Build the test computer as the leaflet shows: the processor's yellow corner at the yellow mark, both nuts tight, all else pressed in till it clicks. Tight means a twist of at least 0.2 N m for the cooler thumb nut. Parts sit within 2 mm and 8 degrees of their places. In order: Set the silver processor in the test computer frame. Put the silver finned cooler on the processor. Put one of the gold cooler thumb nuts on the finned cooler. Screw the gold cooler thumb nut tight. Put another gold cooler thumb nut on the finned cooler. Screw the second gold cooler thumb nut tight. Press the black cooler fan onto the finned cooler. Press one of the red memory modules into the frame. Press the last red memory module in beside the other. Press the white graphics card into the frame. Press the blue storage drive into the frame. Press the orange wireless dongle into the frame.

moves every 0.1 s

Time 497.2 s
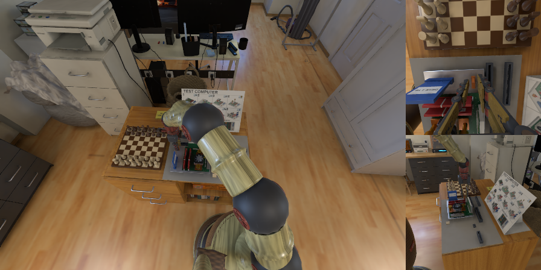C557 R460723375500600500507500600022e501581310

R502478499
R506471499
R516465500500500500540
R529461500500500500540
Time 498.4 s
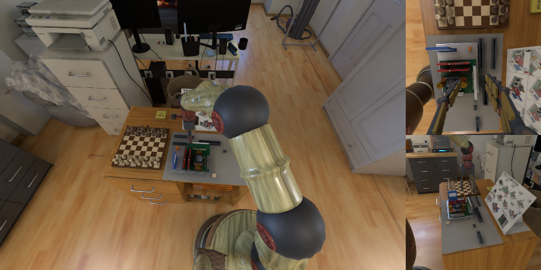C557 R484694376500600500507500600068e519559300

hold
R501498499
hold
hold
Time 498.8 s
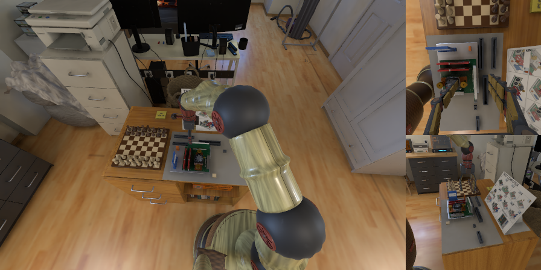C557 R484694376500600500507500600080e519559300

hold
hold
hold
hold
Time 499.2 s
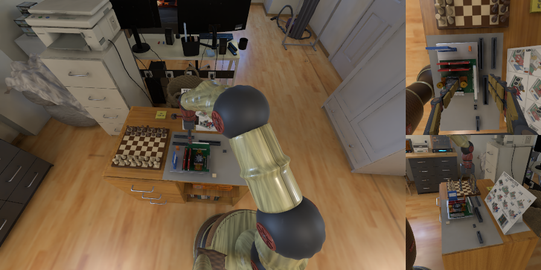C557 R484694376500600500507500600080e519559300

hold
hold
hold
hold
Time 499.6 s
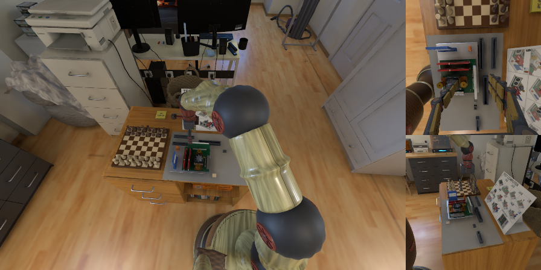C557 R484694376500600500507500600080e519559300

done
